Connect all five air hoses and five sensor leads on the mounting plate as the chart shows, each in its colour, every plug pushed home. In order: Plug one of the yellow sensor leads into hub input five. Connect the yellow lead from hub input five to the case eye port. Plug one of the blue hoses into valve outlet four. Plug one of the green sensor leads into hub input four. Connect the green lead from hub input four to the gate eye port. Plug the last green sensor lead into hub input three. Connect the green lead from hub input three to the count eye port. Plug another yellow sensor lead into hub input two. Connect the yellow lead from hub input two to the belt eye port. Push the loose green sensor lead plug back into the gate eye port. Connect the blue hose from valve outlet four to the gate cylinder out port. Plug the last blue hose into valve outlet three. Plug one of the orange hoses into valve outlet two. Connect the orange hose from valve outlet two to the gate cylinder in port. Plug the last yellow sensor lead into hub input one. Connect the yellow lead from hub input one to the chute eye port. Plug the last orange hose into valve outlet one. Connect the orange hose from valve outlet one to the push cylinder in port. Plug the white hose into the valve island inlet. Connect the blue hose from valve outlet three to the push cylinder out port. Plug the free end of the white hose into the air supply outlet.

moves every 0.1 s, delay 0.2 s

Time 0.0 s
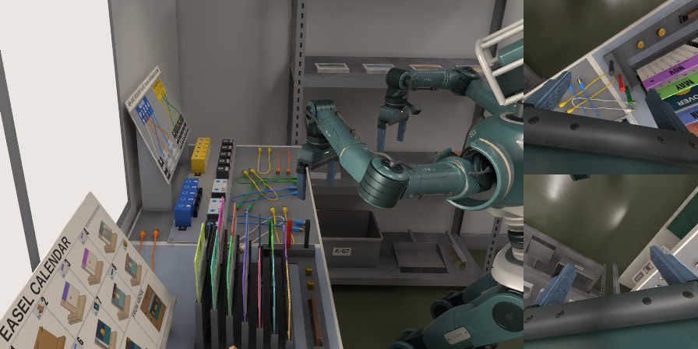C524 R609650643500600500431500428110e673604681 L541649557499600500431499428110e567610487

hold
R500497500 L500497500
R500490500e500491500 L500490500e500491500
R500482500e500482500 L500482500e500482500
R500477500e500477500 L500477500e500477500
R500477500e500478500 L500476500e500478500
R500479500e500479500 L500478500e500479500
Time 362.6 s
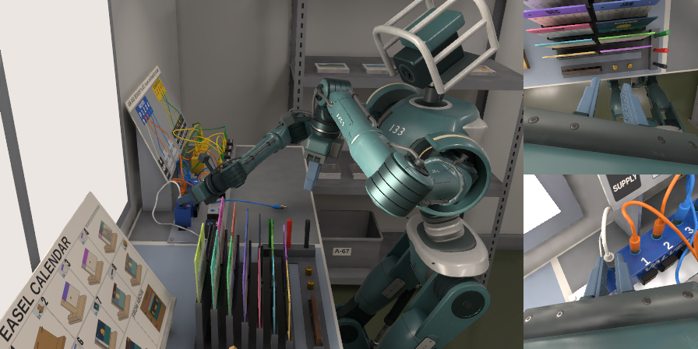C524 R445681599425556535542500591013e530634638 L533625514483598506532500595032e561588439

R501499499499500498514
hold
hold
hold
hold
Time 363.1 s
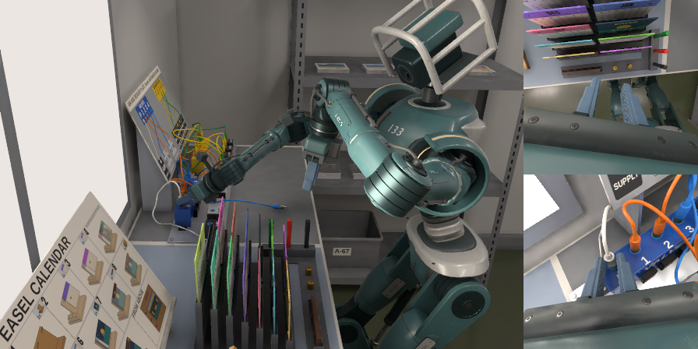C524 R445681598427560533542500591023e530633639 L533625514483598506532499595032e561588439

R500499501
R501499500
R508498499
R519497498
R533494498
R545491497
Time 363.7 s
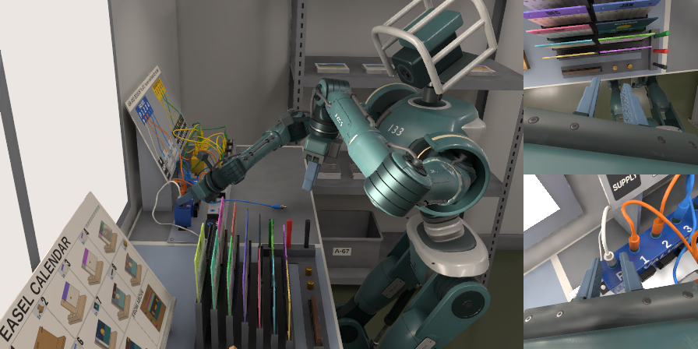C524 R447680598427560533542500591027e530633640 L532625514483598506532499595032e561588439

R553488496e508496519
R557488495500500500505e508496518
R559489496501500496500e506497513
R559490498501499490500
R557491505501498482500
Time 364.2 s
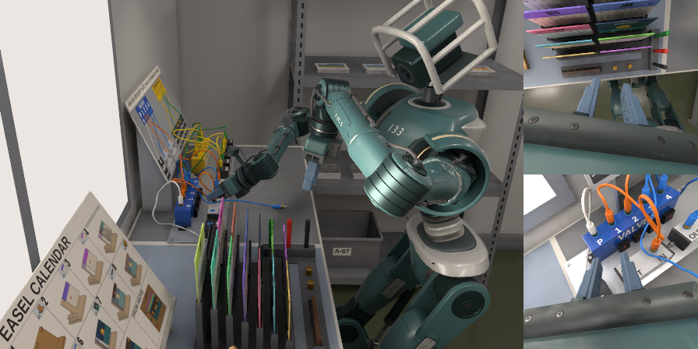C524 R471675597427560533541501591031e534632650 L532625514483598506532499595032e561588439

R553494514501497476500
R544498526500496472500
R535501535499495470500
R529505539498493468500
R526510539496492468500
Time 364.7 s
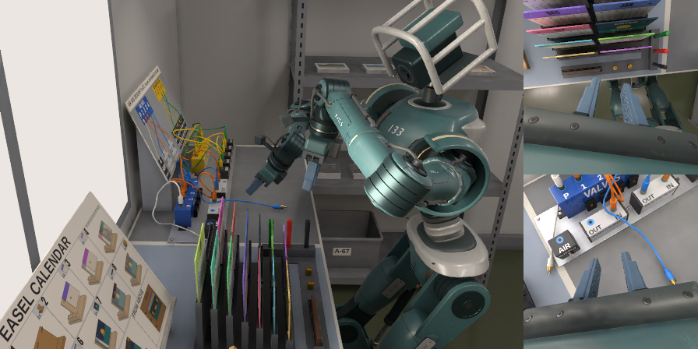C524 R500671603449581531534486593032e540628660 L532625514483598506532499595032e561588439

R524514537494492469500
R524517536494492470500
R522518531492491470500
R519518523490491470500
R514517513489492471500
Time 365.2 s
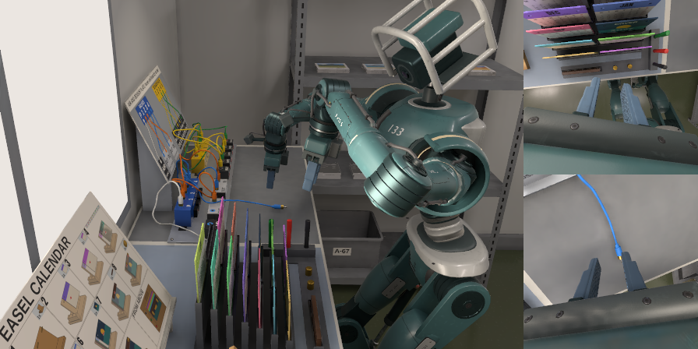C524 R515677623500598520509480598032e555624675 L533625514483598506532499595032e561588439

R509516505489493474500
R505516500493495483500
R502515499496497492500
R501510500
hold
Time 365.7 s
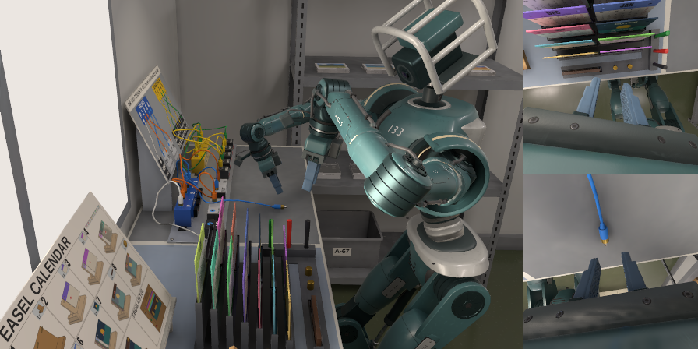C524 R522685629544589506490499600032e555629674 L532625514483598506532499595032e561588439

hold
hold
R499502499500503500500
R499506498500505500500
R498512498500507500500
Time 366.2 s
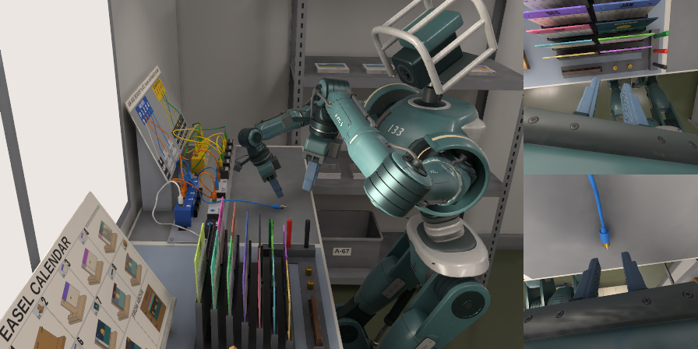C524 R522688629546588505489500599032e554630674 L532625514483598506532499595032e561588439

R498517498500509500500
R499519499500507500500e499504498
R500520499500504500500e499503498
R499515499
R500510500
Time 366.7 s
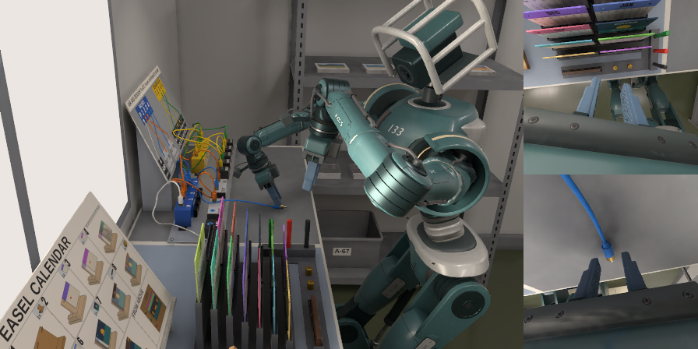C524 R521696628547588499502500600032e554632673 L532625514483598506532500595032e561588439

R500505501
hold
hold
R500500500501500500474
hold
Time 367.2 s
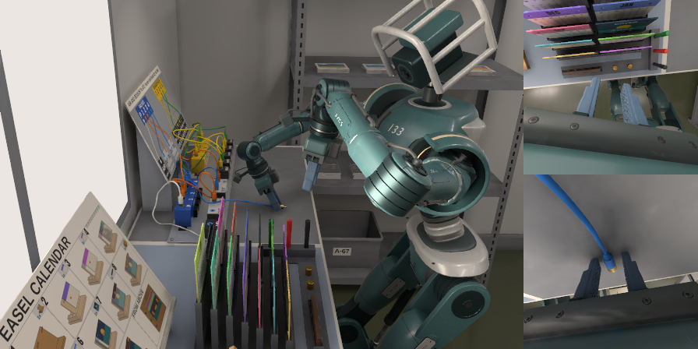C524 R521700628547588498503500600032e554633672 L532625514483598506532499595032e561588439

R500500500500500500500
hold
hold
hold
hold
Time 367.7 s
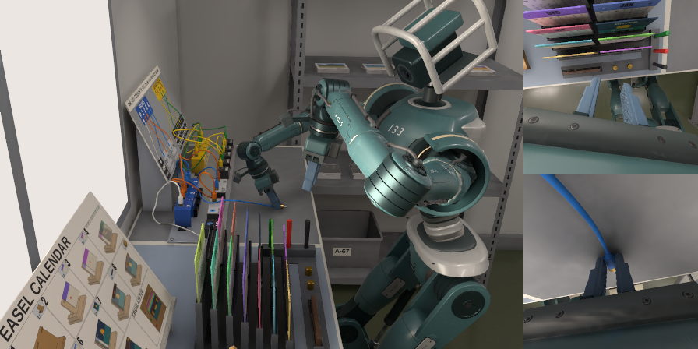C524 R521700628547588499503500600014e554633672 L532625514483598506532499595032e561588439

hold
R500491500
R500481499500500501500
R496474499503501508500
R491471497506502516500
R481472491509503523500
R472475484510504528500
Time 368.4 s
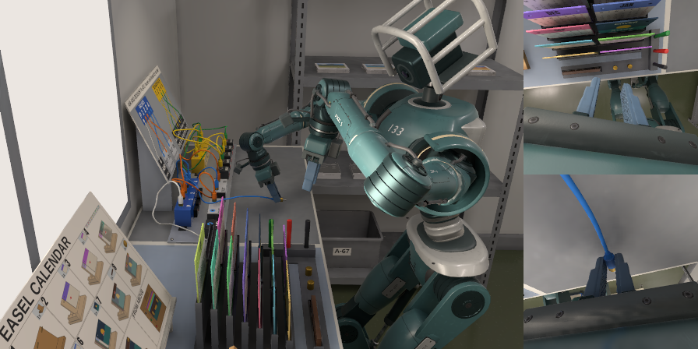C524 R520692628539592501504497600014e555630674 L532625514483598506532499595032e561588439

R465476478509505529500
R462477476508505529500
R461479474508504530500
R461482474507504530500
R461486474506504531500
